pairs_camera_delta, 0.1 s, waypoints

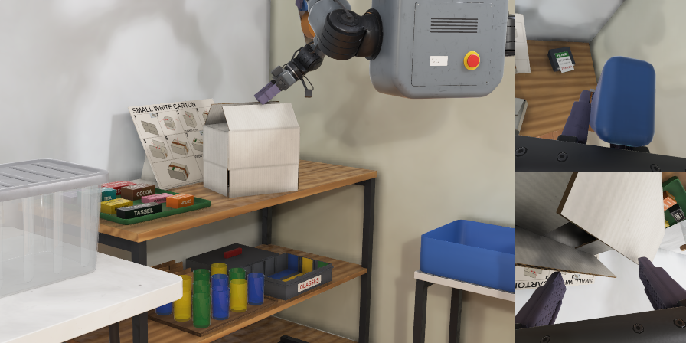R 12 -241 2615, -78 63 2, 12 18 -98, 93. L 157 -579 2712, -5 59 81, 82 -44 36, 26. Base. Camera 551, 1 -98 -19

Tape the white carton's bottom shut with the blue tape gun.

R: position x=+0 y=+6 z=+2 rotation rx=+0.0 ry=+0.1 rz=+0.0 grip=-12 | L: position x=+0 y=-2 z=+0 rotation rx=-0.1 ry=+0.2 rz=-0.6 grip=-26 | base forward=+0 left=+0 turn_left=+0.0
